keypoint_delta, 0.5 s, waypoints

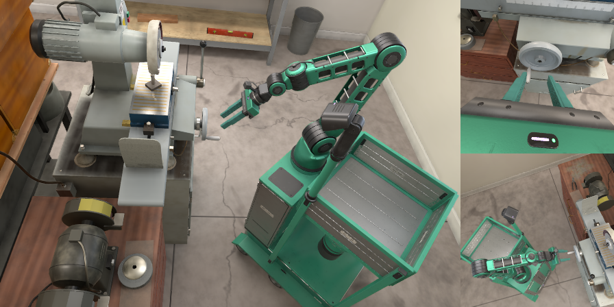R 98 1009 933, -66 74 -8, -3 8 100, 56. Camera 1282, 10 80 60, 99 -12 0

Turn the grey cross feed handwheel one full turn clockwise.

R467585464501501516502500480
